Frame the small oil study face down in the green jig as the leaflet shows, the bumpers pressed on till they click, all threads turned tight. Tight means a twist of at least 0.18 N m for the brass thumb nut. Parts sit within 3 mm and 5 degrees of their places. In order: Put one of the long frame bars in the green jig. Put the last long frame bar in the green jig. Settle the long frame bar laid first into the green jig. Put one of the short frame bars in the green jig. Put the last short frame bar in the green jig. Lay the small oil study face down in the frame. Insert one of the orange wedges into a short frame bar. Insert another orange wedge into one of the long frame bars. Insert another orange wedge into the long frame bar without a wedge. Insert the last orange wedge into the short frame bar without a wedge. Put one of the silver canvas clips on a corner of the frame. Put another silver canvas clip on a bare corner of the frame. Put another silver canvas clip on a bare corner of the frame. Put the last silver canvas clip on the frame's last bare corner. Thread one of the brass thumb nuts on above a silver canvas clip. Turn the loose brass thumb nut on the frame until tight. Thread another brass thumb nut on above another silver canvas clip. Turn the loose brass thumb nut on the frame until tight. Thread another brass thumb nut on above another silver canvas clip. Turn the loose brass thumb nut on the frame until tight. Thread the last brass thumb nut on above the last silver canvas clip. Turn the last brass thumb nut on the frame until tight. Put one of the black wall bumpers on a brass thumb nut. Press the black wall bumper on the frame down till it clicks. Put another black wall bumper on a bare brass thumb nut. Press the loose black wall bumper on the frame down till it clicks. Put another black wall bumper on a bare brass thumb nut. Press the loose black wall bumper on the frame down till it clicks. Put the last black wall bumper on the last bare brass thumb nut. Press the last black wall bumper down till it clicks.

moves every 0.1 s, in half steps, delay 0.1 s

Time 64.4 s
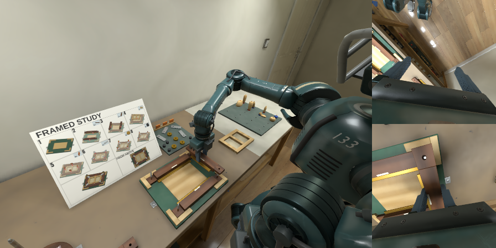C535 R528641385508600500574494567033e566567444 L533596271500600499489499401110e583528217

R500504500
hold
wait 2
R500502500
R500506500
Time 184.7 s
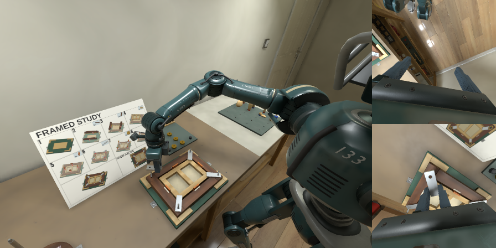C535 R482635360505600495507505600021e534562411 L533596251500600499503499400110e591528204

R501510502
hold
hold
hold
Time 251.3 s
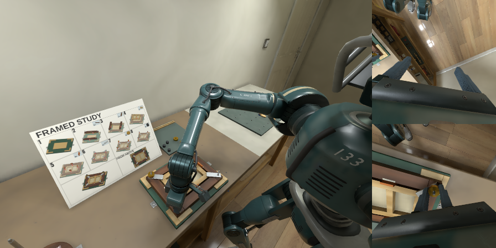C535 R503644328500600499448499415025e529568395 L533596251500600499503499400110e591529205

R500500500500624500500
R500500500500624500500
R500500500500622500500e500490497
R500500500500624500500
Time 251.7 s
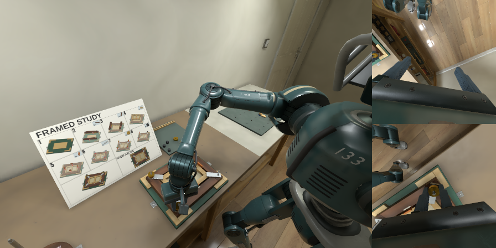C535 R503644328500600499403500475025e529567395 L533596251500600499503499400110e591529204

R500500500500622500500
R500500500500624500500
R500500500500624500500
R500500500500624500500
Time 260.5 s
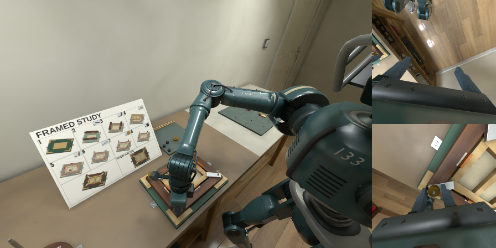C535 R503645328500600499495501600034e529565394 L533596251500600499503499400110e591529205

R500500500500376500500
R500500500499376498500e500500500
R500500500499376498500
R500500500500378500500
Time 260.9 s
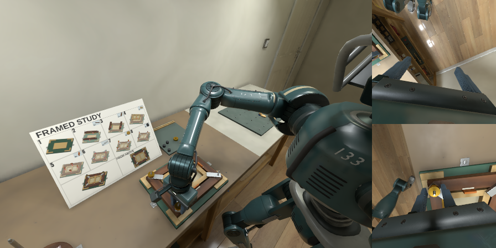C535 R504645328501600499413501549034e529566394 L533596251500600499503499400110e591529205

R500500500500378500500
R500500500500378500500
R500500500500376500500
R500500500500376500500
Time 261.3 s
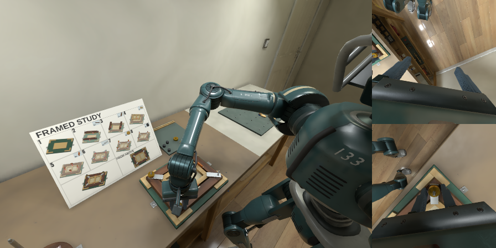C535 R503645327500600500407500464034e529567395 L533596251500600499503499400110e591529205

R500500500499376498500
R500500500499378498500
R500500500500378500500
R500500500500376500500e501496502
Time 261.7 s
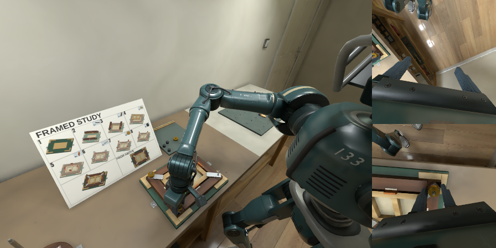C535 R503645328501600499469499405034e529569395 L533596251500600499503499400110e591529205

R500500500500376500500
R500500500500376500500
R500500500500376500500
R500500500500384500500
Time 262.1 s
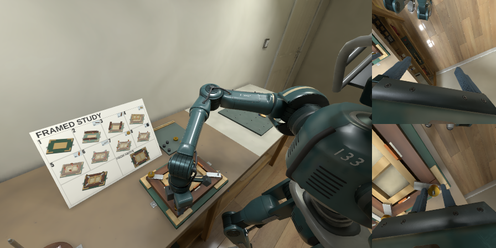C535 R504645328500600499554499416034e529569396 L533596251500600499503499400110e591529205

R500500500500426500500
R500500500500472500500
hold
hold
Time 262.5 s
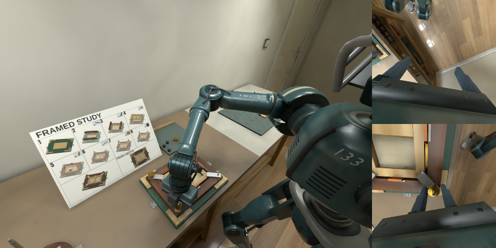C535 R503645328500600499585499447034e529570396 L533596251500600499503499400110e591529205

R500500500500550500481
R500500500500598500500
R500500500500622500500e499494496
R502500499500622500500
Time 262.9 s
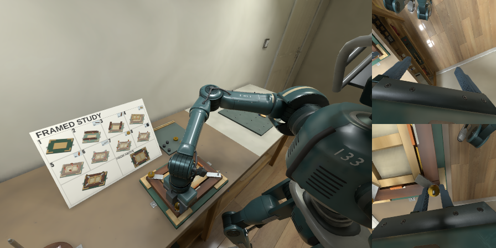C535 R503645328500600499562499422026e529570396 L533596251500600499503499400110e591529205

R502500499500624500500
R502500499500624500500
R502500499500624500500e500492497
R502500499500624500500
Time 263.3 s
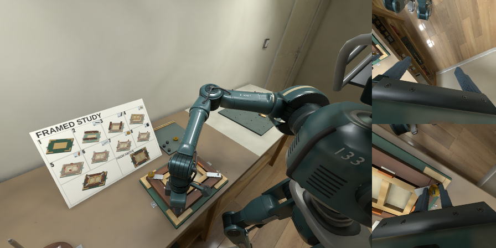C535 R503645328500600499469499405025e529568395 L533596251500600499503499400110e591529205

R502500499500622500500
R502500499500624500500
R500500500500624500500
R500500500500624500500e499494496
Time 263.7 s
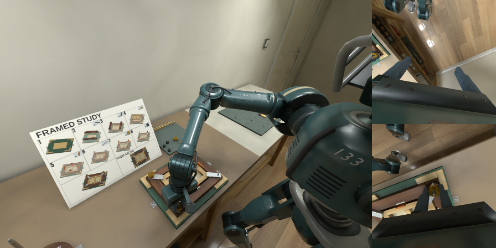C535 R503645328500600499407500464025e529568395 L533596251500600499503499400110e591529205

R500500500500626500500
R500500500500624500500
R500500500500624500500e500490497
R500500500500624500500
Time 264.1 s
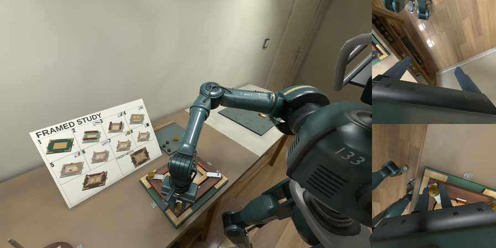C535 R503645328500600499413501550025e529566395 L533596251500600499503499400110e591528205

R500500500500624500500
R500500500500470500500 L500500500
hold
hold
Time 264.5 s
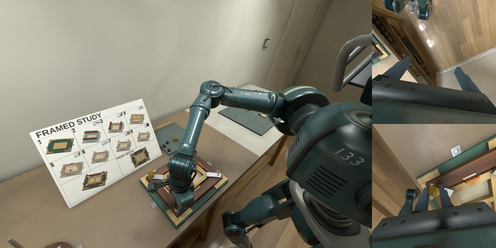C535 R503645328500600499435501576026e529566395 L533596251500600499503499400110e591529205

hold
hold
R500500500500502500500
R500500500500514500500
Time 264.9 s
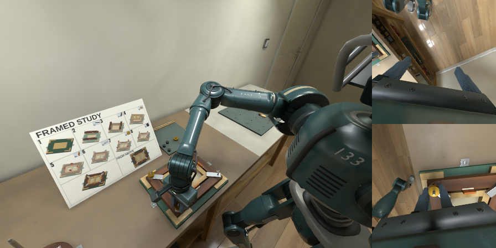C535 R503645328500600499425501566025e529566395 L534596251500600499503499400110e591529205

R500500500500528500500
R500500500500524500500
R500500500500512500500
hold
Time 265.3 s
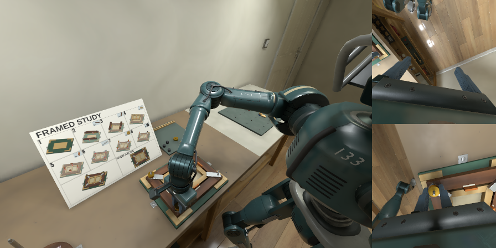C535 R503645328500600499433501575025e529566395 L534596251500600499503499400110e591529205

hold
hold
R500500500500502500511
hold
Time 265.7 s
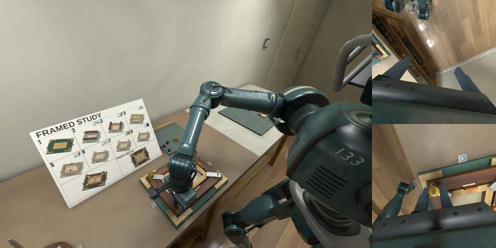C535 R503645328500600499434501575025e529566395 L534596251500600499503499400110e591529205

hold
hold
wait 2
R500486500
R500472503500498500500
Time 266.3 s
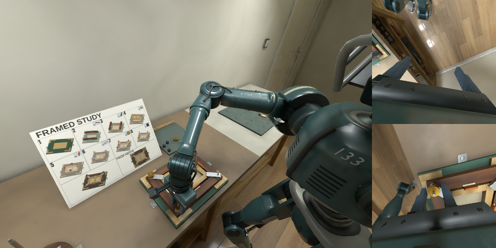C535 R503645328500600499435501576036e529566395 L534596251500600499503499400110e591529205

R500462513500492500500
R500460528500480500500
R500470560500460500500
R501484590500442500503
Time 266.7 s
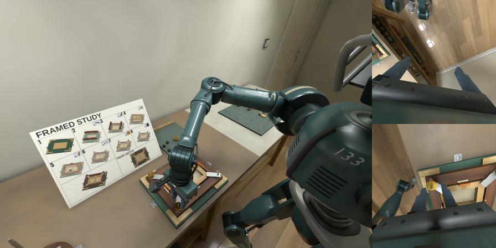C535 R504637332500600499427501569036e531561402 L534596251500600499503499400110e591529205

R503500614502424499500e535494599
R505508628502414499500e544498604
R506510633500410497500e551502600
R504510634499410498503
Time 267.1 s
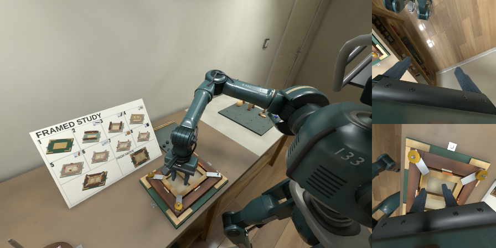C535 R504637352500600499404500528039e537561417 L533596251500600499503499400110e591529205

R503510632500410500500
R503510632500408500500
R504512634502406499500
R504510631502410499500
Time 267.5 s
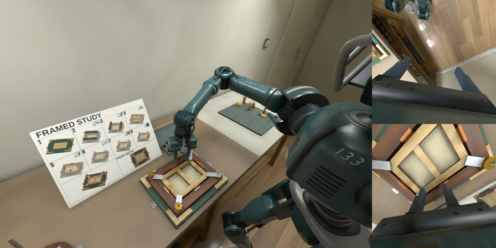C535 R504639384500600499410499457042e554564441 L534596251500600499503499400110e591529205

R503510627502414499500e566504552
R502510615502420499500
R501510595500432500500
R502512578500446500500
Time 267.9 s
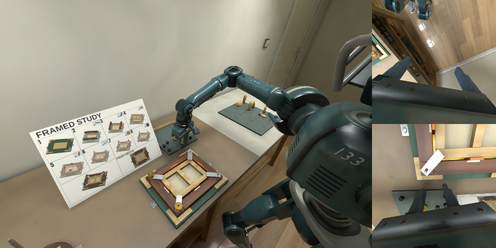C535 R505641407500600500444500417042e564565448 L534596251500600499503499400110e591529205

R503514560500460500500
R502516543502470499500
R500514526502480499500
R499510514500490500500
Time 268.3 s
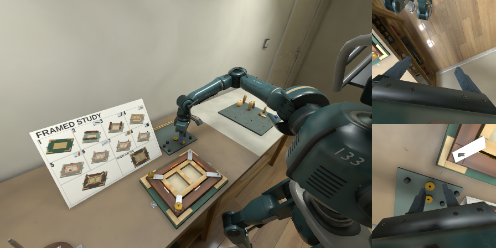C535 R505644420500600499473500404042e570567452 L534596251500600499503499400110e591529205

R499508506500496500500
R500508503
R500506500
hold
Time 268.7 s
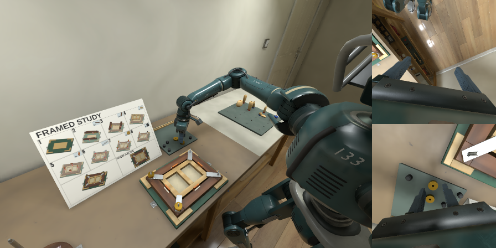C535 R505646422500600500478500403042e570567452 L534596251500600499503499400110e591529205

hold
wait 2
R500508500501498502500
R501518502501496502500
R503528503500496500500
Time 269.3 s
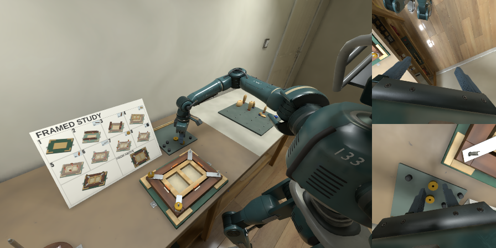C535 R505647422500600500478500402042e570568452 L534596251500600499503499400110e591529205

R500532503498496501500
R501526502
R500516500
R500508500
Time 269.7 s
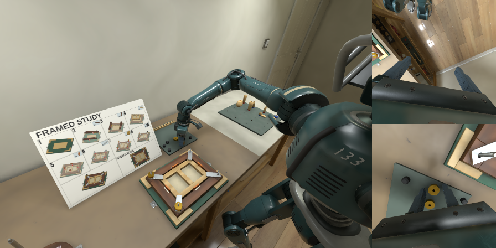C535 R505652423499600500480500402042e569569452 L534596251500600499503499400110e591529205

hold
hold
R500498500500500500473
hold
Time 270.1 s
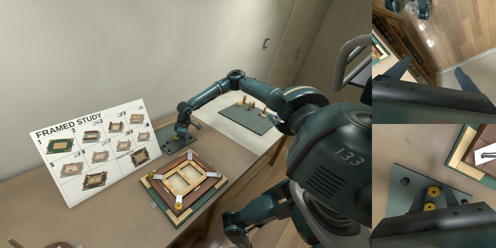C535 R505653423499600500480500402041e569570451 L534596251500600499503499400110e591529205

hold
hold
hold
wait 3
R502486496500498500500
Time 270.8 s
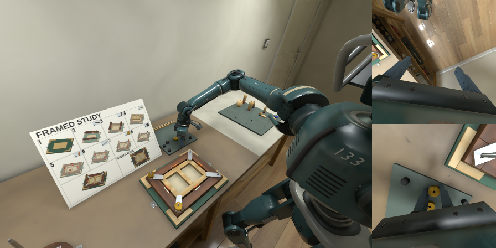C535 R505653423499600500480500402027e569570451 L534596251500600499503499400110e591529205

R505470491500494500500
R517450476500484500500
R531436459502470499500e520476509
R545430435502454499500e516476507
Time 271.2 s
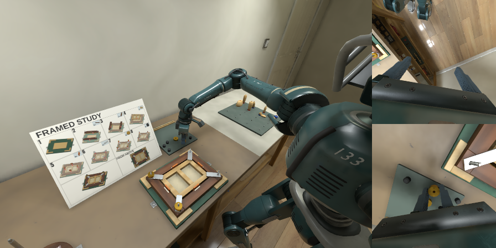C535 R509644418499600500492500400027e572567453 L533596251500600499503499400110e591529205

R556434417499442498500e510478502
R566450404499434498500
R569468399499428498500
R574484392500424497500
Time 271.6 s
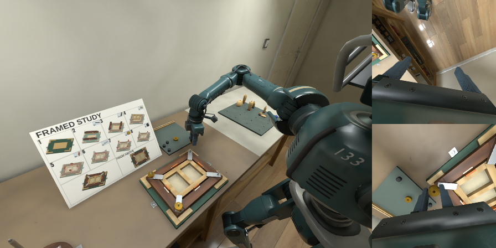C535 R520634402499600500531501405027e574564453 L534596251500600499503499400110e591529205

R576496391499422498500
R573500396499426498500
R569500402499430498500e437486458
R555504419499442498500e438486453
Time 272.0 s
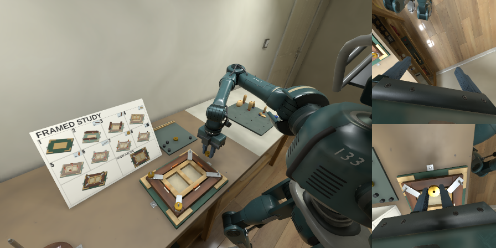C535 R537632378499600501580501440027e562561447 L534596251500600499503499400110e591529205

R545508432499454498500
R535510451499466498500
R523510465499476498500
R513510479499484498500
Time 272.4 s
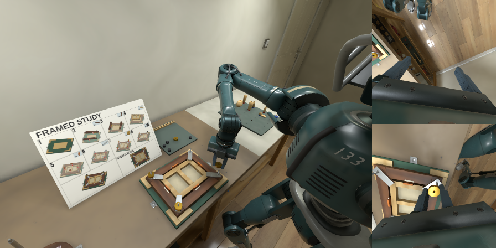C535 R545634366500600500593500463027e552561439 L534596251500600499503499400110e591528205

R508510488500492500500
R503510495
R502508499
R500504500500500500500
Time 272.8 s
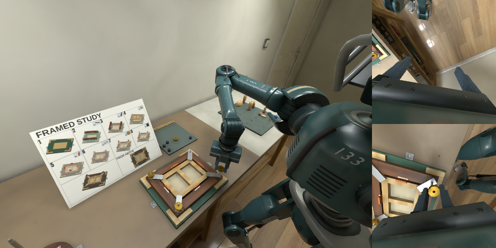C535 R546636365500600500594500467027e551561437 L534596251500600499503499400110e591528205

hold
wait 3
R497500503
R495502507
R495504509498500501500
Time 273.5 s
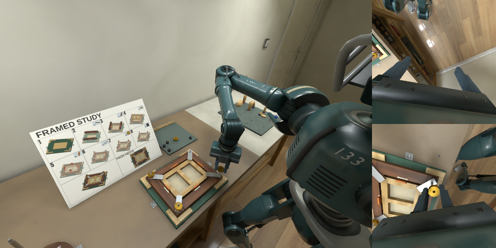C535 R546637365500600500594500467027e551562437 L534596251500600499503499400110e591528205

R497504505
R498506501
R500508500
R500510500
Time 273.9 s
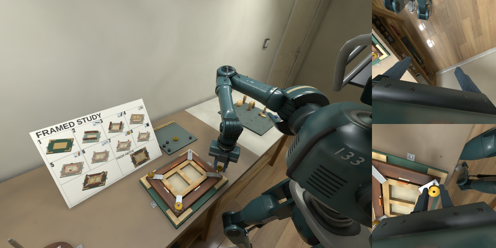C535 R545638366499600500594500467027e552563438 L534596251500600499503499400110e591528205

R500512500
R500512500
R500510500
R500510500
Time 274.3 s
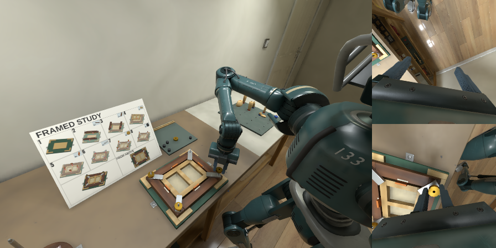C535 R545640366499600500594500467027e551564438 L534596251500600499503499400110e591528205

R500512500
R500512500
R500510500
R500510500
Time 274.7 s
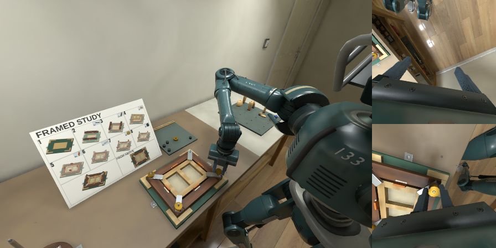C535 R545643366499600500594500467027e551565438 L534596251500600499503499400110e591528205

R500508500
R500506500
R500504500
hold
